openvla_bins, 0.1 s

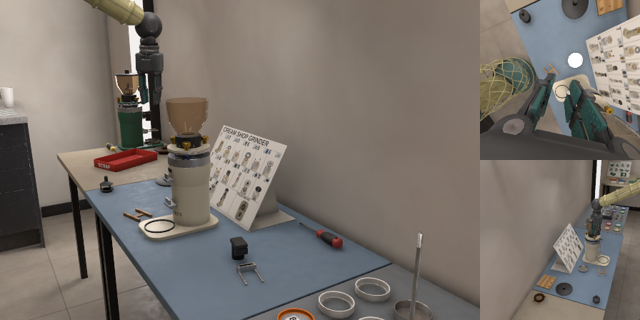R -299 -208 1456, -3 95 30, 100 6 -8, 29. Base. Camera 594, -1 -96 -27

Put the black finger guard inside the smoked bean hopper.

117 139 140 128 119 125 65 128 128 128
